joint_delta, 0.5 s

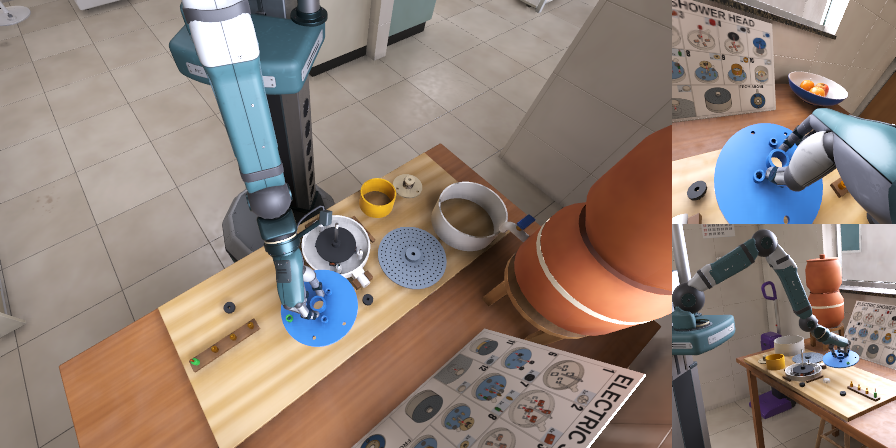R joints -32 55 107 -26 40, 548 347 114, -1 45 -89, 100 3 0, 15, tips 15 26 124, 15 66 125, 6 45 63. Torso joints 728. Base. Camera 732 419 748, -51 -10 -86, -23 97 2

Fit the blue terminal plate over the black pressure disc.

R433332712457500485t502520494i503481494m500499500
